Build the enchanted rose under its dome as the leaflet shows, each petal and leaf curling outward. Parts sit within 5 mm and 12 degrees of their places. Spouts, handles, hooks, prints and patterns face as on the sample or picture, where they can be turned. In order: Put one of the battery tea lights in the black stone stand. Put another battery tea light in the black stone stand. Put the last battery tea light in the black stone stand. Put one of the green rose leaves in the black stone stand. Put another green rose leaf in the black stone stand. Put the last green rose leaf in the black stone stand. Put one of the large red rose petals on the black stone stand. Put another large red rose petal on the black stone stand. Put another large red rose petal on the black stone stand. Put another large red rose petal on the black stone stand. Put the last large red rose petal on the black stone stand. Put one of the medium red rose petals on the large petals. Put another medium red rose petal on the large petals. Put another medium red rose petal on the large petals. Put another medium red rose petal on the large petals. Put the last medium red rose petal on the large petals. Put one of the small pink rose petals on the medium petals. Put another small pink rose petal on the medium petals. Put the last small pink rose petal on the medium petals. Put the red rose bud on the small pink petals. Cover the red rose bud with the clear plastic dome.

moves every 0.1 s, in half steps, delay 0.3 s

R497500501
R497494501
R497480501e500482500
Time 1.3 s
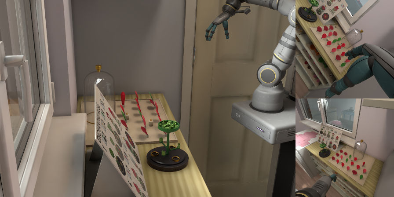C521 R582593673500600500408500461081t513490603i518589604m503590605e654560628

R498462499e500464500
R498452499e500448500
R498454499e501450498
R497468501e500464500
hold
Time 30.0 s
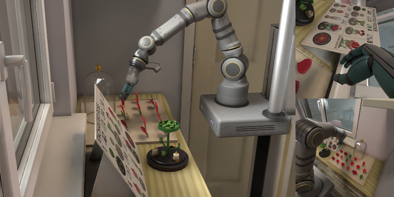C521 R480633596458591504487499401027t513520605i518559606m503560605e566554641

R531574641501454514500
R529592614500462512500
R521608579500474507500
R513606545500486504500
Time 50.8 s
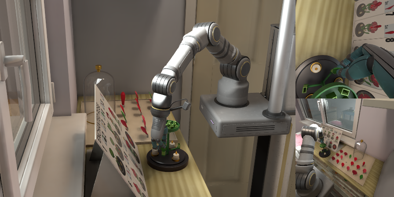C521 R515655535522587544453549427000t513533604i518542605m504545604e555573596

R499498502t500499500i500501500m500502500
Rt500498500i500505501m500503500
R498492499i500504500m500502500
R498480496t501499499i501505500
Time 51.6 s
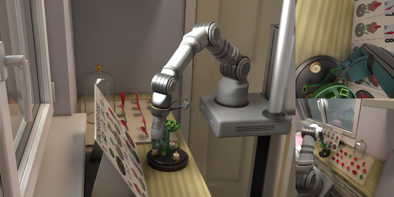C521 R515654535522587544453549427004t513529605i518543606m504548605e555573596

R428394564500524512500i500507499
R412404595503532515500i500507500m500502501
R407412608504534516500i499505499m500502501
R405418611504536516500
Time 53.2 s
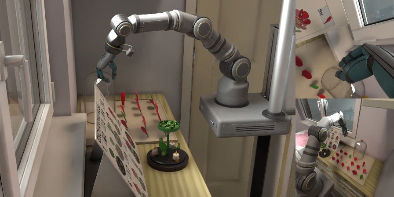C521 R466616592524588540408534480011t513528604i518551606m504551605e549569612

R532638581
R534634573502502501500
R533622563
R527598548
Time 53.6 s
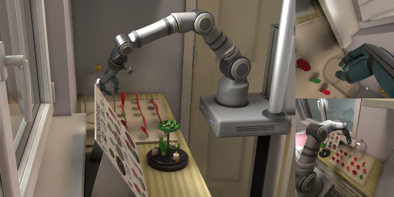C521 R468639610525588541406532487011t513528604i518551606m504551605e552564617

R522570534
R514540520
hold
hold
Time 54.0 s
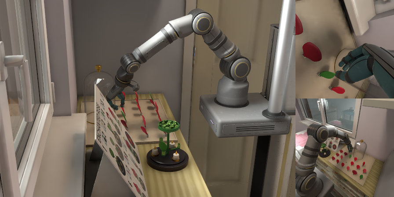C521 R473656618525588541406532488011t513528604i518551606m504551605e551565618

R499500502
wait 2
R501508505
R506518510
R508526514
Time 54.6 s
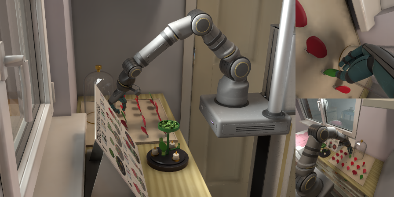C521 R474659619525588541406532488011t513528604i518551606m504551605e551565618

R507526516
R506518510
R503510506
hold
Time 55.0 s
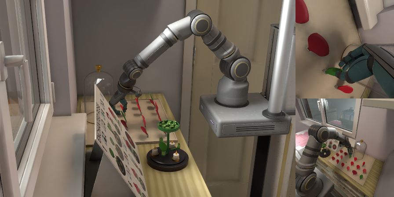C521 R475663621525588541406532488011t513528604i518551606m504551605e550566618

Rt499502501i500497500m500497500
Rt499504501i500494500m500495500
Rt500505500i500494500m500494500
Rt500506500i500494500m500494500
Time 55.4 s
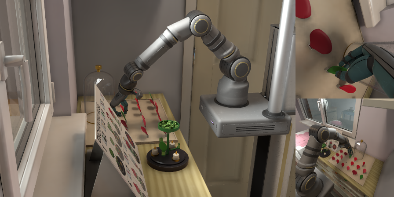C521 R475664622525588541406532488011t513528604i518551606m504551605e550566618

Rt500505500i500495500m500497500
R499494502t500506498i499496498m500499499
R499486502t501510496i499494497m500498498
R497472501t502513494i499493496m500496497
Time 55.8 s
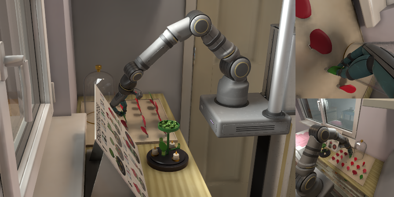C521 R475664622525588541406532488000t513532605i518545606m504545606e550566618

R497462501
R497460501i499492497m500495498
R497466501t501511496
R499478502
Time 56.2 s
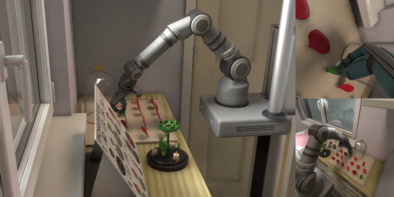C521 R475661622525588541406532488000t513534604i518544605m504545605e550566618

hold
hold
hold
R509494484498510499500
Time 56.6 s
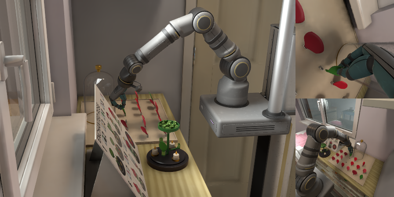C521 R475656622525588541406532488000t512534604i517544605m503544605e552564619

R518490464498520499500
R535482432498536499500
R549476408499552497500
R563468384499564497500
R572464373499574497500
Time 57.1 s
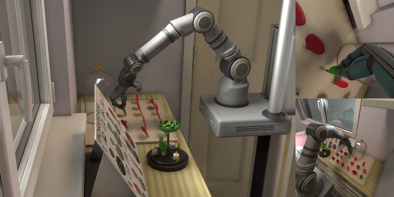C521 R476655620527588540406532492000t512534604i517544605m503544605e553563618

R577462364498578496500
R579462361498580496500
R579464361498580496500
R580466363497576498500
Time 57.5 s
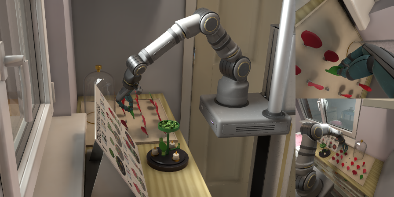C521 R485651603539588529408533521000t512534604i517544605m503544605e557563610

R577480371497564498500
R573494383497550498500
R560510410499530497500
R543518437
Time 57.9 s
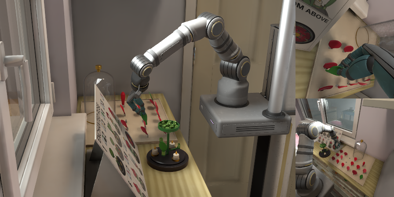C521 R498645579548587508427535558000t512534604i517544605m503544605e559566601

R525514466
hold
hold
hold
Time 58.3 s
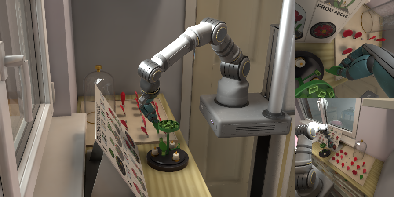C521 R510646561549587496442536573000t512534604i517544605m503544605e560570594

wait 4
R498498503
hold
hold
R500502504
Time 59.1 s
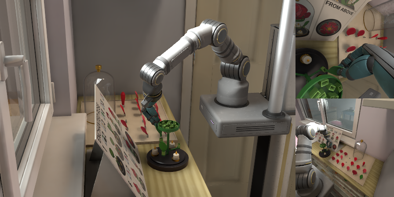C521 R510647560549587496442536573000t512534604i517544605m503544605e560571594

R500506504
R501510503
R501512503
R501514503
R501514503498500499500
R500510500491500495500
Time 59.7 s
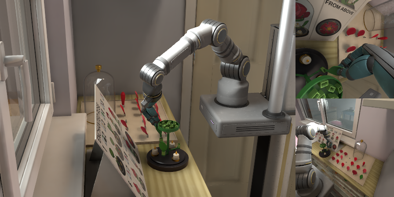C521 R510647560549587496442536573000t512534604i517544605m503544605e560571594

R502508497483500490500
R503506495480500486500
R506508494480500486500
R505512496t500512496i500492497
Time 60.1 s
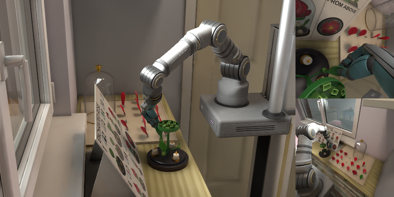C521 R511649560550587495442537573000t512534604i517544605m503544605e560571594

R504514498
R503512499
hold
hold
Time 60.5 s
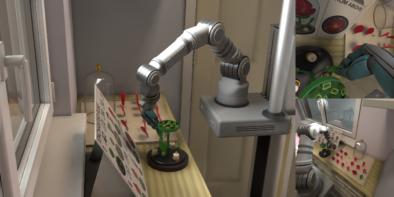C521 R511650559556582487445548568000t512534604i517544605m503543605e558570596

R500504500t501510496i500495498m500499499
R499500502t500504499i500498500m500499500
Rt500499500i500501500m500501500
R499498502t500499500i500501500m500501500
Rt500498500i500502500m500502500
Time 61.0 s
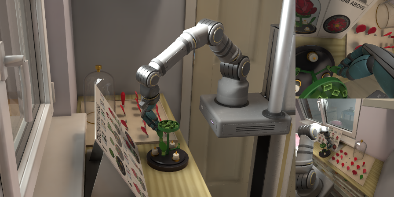C521 R511651559556582486445549568000t512533605i518543605m503543604e558571596

R498494503t500498500i500503500m500503500
R491482504t500498500i500503500m500503500
R482466508i500503500m500503500
R474454529499494502500t501500500
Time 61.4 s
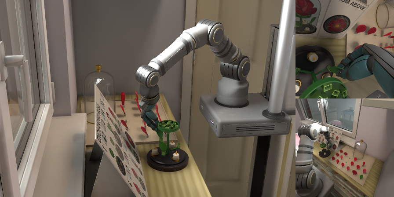C521 R511651559556582486445549568002t512530605i518545606m503544605e558571596

R470452556498490503500t501499500i500503500m500503501
R476468597498480508500i500503500m500503501
R483488629497474510500
R492504653497470512500
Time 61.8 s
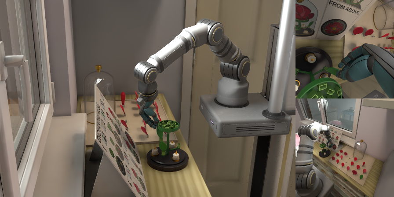C521 R508646561556582487444549567007t512529605i518548606m503548605e558569599

R494510661496468514500m500501500
R496512662495468513500
R496512662495466513500
R497514660495466513500
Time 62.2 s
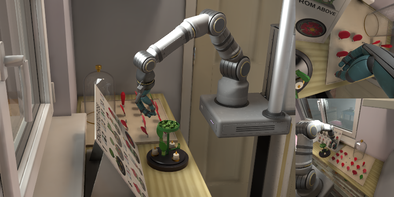C521 R505644578553584492435547559010t512528605i518551606m503550605e562562606

R496514662493466512500
R497514660493466512500
R496512662491466511500
R496512662491466511500
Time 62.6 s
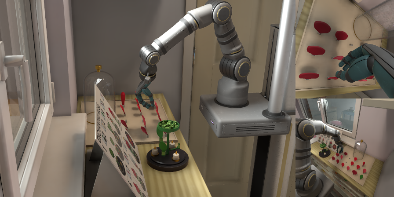C521 R504646605548588498421543544010t512528605i518551606m503551605e569554618

R496512662491466511500
R495514664491466511500
R495514664489466510500
R495514664489466510500
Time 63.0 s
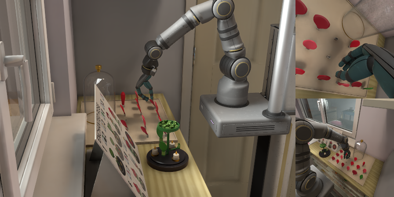C521 R504648631542591502412540526011t512528605i518551606m503551605e573551627

R494514661488466509500
R500520648491468508500
R503528627492472507500
R508536586495480504500
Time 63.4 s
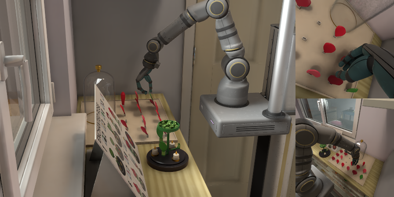C521 R502651657536593503407536507011t512528605i518551606m503551605e570552635

R511538545
R509530517
R505516503500498500500
hold
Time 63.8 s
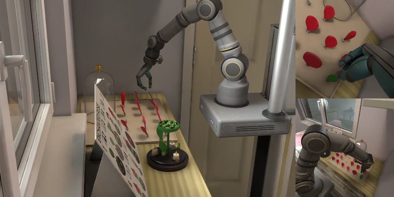C521 R502655678532595504406532490011t512528605i518551606m503551605e564556646

hold
hold
hold
hold
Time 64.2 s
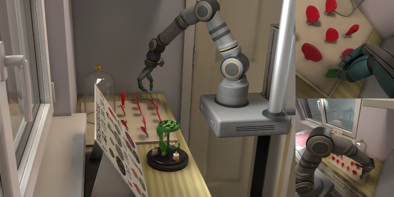C521 R504659680532595504406532488011t512528605i518551606m503551605e563558648

hold
R499500497
hold
hold
R500500500
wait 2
R503510502
R508520502
R510528503
R511530502
